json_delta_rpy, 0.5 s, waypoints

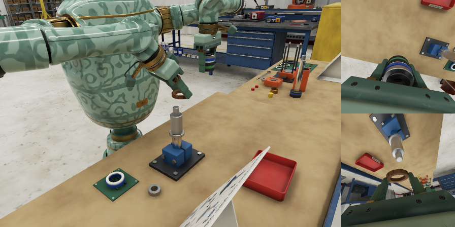R 401 -69 261, 19 58 -79, -95 31 0, 54. L 343 164 267, 0 0 -100, 1 -100 0, 56. Base. Camera 787 -565 510, -58 67 -46, 77 64 -4

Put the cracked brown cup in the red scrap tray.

{"right": {"position": {"x": 176.2, "y": 58.8, "z": -65.2}, "rotation": {"roll": 0.4, "pitch": -0.2, "yaw": -28.2}, "grip": 0.40}, "left": {"position": {"x": 0.9, "y": 0.3, "z": 0.4}, "rotation": {"roll": 0.0, "pitch": 0.1, "yaw": 0.0}, "grip": 0.42}, "base": {"forward": 0.1, "left": -0.1, "turn_left": 0.0}}
